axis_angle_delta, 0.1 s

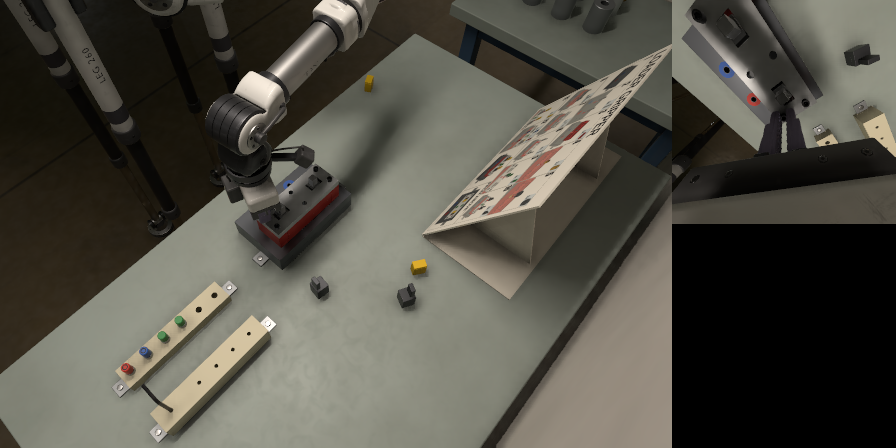R 618 -154 101, 0 1 -100, 92 -40 0, 8. Base. Camera 1019 -389 823, -35 36 -87, 74 67 -2

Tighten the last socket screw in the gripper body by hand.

position: 0.0 -0.1 0.0; rotation: 0.00 0.00 -1.00 28.4; gripper: 0.0
